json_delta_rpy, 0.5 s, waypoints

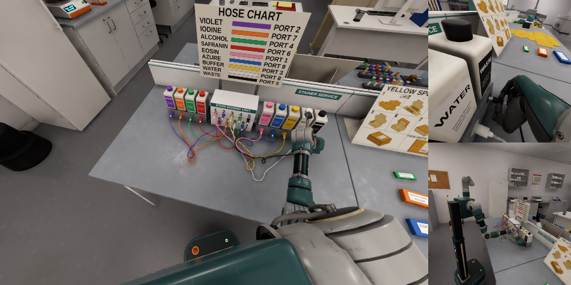R 421 -605 849, 41 -24 -88, -49 -87 1, 2, tips 18 34 106, 18 57 108, 7 45 62, -10 44 55, -22 42 50. Base. Head -15 56. Camera 121 -23 1515, 54 -14 -83, -26 -97 0

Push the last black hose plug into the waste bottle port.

{"arm": {"position": {"x": 3.3, "y": -3.0, "z": 0.0}, "rotation": {"roll": 0.4, "pitch": -0.2, "yaw": -0.4}, "grip": 0.00, "thumb": {"thumb_x": 0.4, "thumb_y": 13.2, "thumb_z": -7.2}, "index": {"index_x": 2.1, "index_y": -11.9, "index_z": -7.1}, "middle": {"middle_x": 0.0, "middle_y": 0.0, "middle_z": -0.1}, "ring": {"ring_x": -0.1, "ring_y": 0.2, "ring_z": -0.2}, "little": {"little_x": 0.4, "little_y": 0.1, "little_z": 0.0}}, "base": {"forward": 0.0, "left": 0.2, "turn_left": 0.0}}
